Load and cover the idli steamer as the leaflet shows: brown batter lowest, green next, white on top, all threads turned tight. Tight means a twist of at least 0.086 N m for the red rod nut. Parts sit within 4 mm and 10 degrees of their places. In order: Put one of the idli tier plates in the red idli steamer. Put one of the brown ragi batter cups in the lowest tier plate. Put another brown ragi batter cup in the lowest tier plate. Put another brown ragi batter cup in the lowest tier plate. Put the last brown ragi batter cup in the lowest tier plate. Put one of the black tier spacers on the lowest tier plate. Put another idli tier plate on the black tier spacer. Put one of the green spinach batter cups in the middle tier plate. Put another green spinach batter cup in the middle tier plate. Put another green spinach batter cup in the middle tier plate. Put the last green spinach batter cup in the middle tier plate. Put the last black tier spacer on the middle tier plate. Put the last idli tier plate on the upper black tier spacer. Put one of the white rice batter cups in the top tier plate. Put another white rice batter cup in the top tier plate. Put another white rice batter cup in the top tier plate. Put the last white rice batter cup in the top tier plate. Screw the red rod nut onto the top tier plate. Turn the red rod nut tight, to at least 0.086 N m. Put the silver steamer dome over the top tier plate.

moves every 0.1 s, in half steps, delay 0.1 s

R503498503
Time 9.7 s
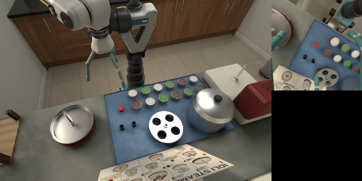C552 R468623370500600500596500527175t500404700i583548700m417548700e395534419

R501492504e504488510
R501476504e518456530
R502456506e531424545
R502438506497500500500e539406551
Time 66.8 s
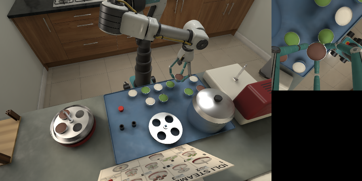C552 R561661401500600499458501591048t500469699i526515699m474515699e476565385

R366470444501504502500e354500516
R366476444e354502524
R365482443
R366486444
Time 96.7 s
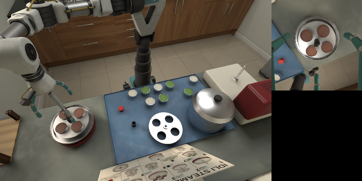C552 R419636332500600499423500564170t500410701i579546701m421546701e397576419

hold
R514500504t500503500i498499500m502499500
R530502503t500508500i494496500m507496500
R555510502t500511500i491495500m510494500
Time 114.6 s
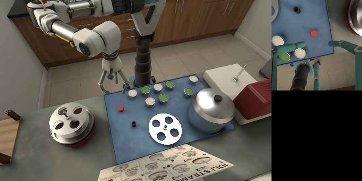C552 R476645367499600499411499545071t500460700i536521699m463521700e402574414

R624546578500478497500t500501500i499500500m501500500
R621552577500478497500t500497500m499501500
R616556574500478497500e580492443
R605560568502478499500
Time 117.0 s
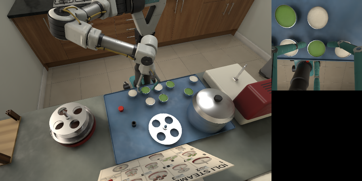C552 R513673389500600500402500520063t500462699i533519699m467519699e429574394

Rt500503500i496497500m504497500
R501510502t500499500i502501500m499501500
Ri501501500
Rt500503500i497499500m502499500
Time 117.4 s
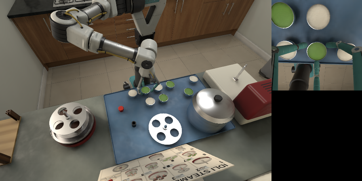C552 R513677389500600500402500520058t500464699i531517699m470518699e429576393

Rt500505500m504498500
Ri496497500
Rt500505500i496497500m504498500
Rt500505500i496497500m504498500
Rt500501500i498499500m501499500
Rt500505499i493496498m506496499
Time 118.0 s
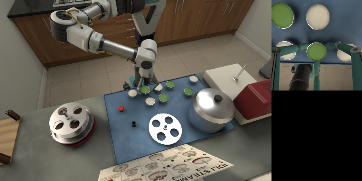C552 R513677389500600500402500520049t500469700i526515700m473516700e429576393

Rt500508498i488493497m511493497
Ri489493497
Rm510494497
Ri490494497
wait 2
R503484503e494492505
R500468503e488484508
R490442495e475474517
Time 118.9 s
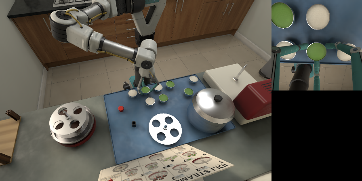C552 R513676389500600500402500520048t500469699i526515699m474515699e429576393

R475422487
R451410471
R428406457
R410410443
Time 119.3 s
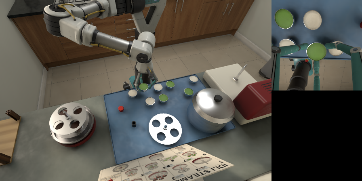C552 R508665386500600499402500520048t500469699i526515699m474515699e424572396

R401414438
R395420435e421504561
R392424435e429506559
R391428433e437508555
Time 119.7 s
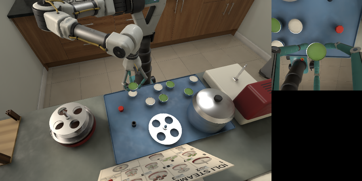C552 R493652376500600500402501520048t500469699i526515699m474515699e411572406

R390430432e447512549
R388432430e456508544
R388434430
R388434430
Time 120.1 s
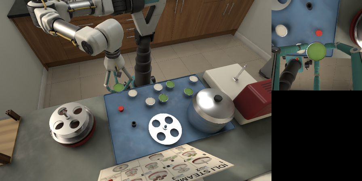C552 R475641365501600500402501520048t500469699i526515699m474515699e402573414

R388434430
R388434430
R388436430
R386438430t500508498i491493498
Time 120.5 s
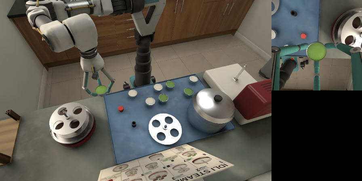C552 R457631353501600500402501520048t500469699i526515699m474515699e398574418

R384442429e504484499
R383448427
R383458427
R382474426
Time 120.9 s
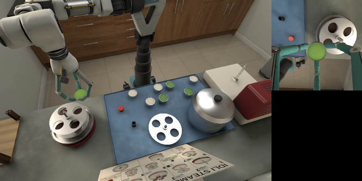C552 R438623341501600500402501520048t500469699i527515700m474516699e398572419

R380494427
R387528432
R399560439
R421592452500500503500
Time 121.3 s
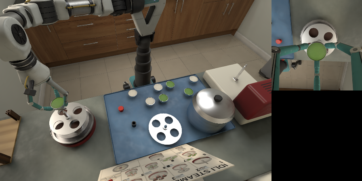C552 R420623329501600500402501520048t500469699i527515700m474516699e401570415

R444610467
R467608481e503532492
R483596493
R493576501
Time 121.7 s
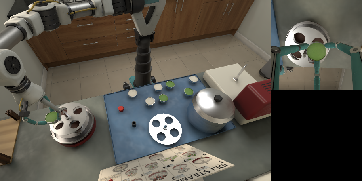C552 R410640323500600501402500520048t500469699i527515700m474516699e403575412

R498564504
R501552504i489494497m509494498
R503542503
R501526504
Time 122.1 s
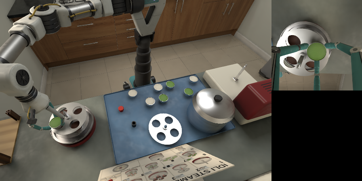C552 R410651323500600501402499520048t500469699i526515700m474516699e402578413

hold
R502504506
hold
hold
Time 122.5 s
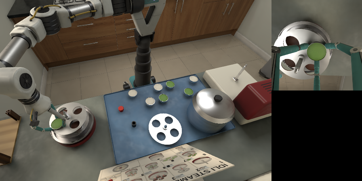C552 R410654323500600500402500520048t500469699i526515699m474516699e402579413

R503496503
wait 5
Rt500504499i495497499m505497499
Rt500501500i500500501m500500501
Rt500499500i501500500m499500500
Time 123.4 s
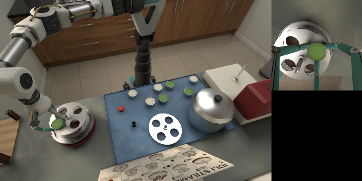C552 R410654323500600500402500520049t500469699i526515699m473516699e402579413

Rt500498500i501501500m499501500
Rt500498500i502501499m498501499
Rt500497500m498501500
Rt500495500i505503500m495502500
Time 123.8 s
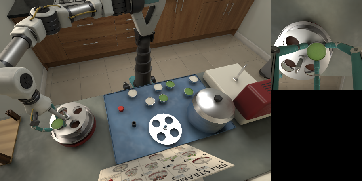C552 R410654323500600500402500520053t500467699i528517700m472517700e402579413

Rm496502500
hold
hold
R501488504
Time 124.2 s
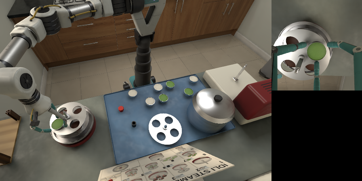C552 R410654323500600500402500520063t500462699i533519700m467519699e402579413

R501476504
R504452505499498498500
R505426506499496498500
R518402511500492500500
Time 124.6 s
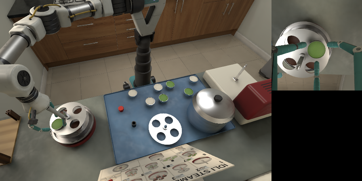C552 R410650323500600500402500520063t500462699i533519700m467519699e402579413

R536384517500488500500
R562386528500484500500t500499500i501500500
R588402540500482500500e502466506
R610430550501482502500
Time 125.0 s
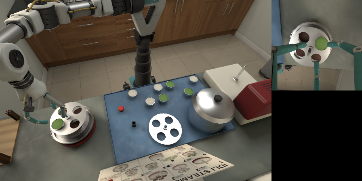C552 R416633325501600499401501513064t500462699i533519700m467519699e402574414

R625460555501482502500
R635484557501484502500
R636504559502484499500
R636518559502486499500
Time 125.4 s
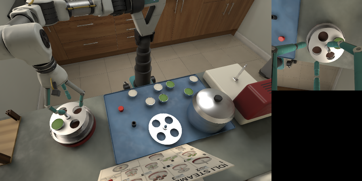C552 R435627333499600499400499504064t500461699i534519700m467519699e402571415

R636528559502486499500
R635534557502486499500e517500483
R635538557500488497500e523498477
R632542557500488497500e527498473
